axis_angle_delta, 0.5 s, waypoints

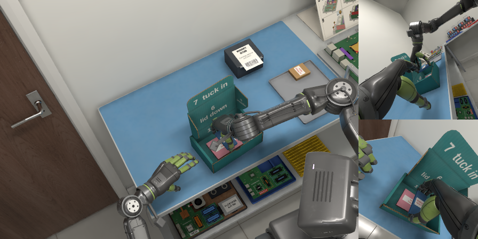R 482 96 954, 1 0 -100, 98 18 1, 73, tips 15 4 125, 21 92 126, 4 92 125, -12 92 121, -27 88 110. L 408 264 966, 24 -62 -75, -26 70 -67, 96, tips 15 12 123, 22 -106 124, 4 -106 125, -12 -107 121, -27 -101 104. Base. Camera -217 365 2231, 55 -11 -83, -38 -92 -13

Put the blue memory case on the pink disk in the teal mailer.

right position: 0.9 1.5 -0.3; rotation: 0.63 -0.77 0.07 0.4; gripper: 5.9; thumb: -0.2 1.1 0.0; index: 0.0 -0.6 0.1; middle: 0.0 -0.4 0.0; ring: 0.0 -0.3 0.0; little: 0.0 0.1 0.0
left position: 0.0 -0.1 0.0; thumb: 0.0 0.0 0.0; index: 0.0 0.0 0.0; middle: 0.0 0.0 0.0; ring: 0.0 0.0 0.0; little: -0.1 -0.3 -0.2
base: 0.0 0.0 0.0
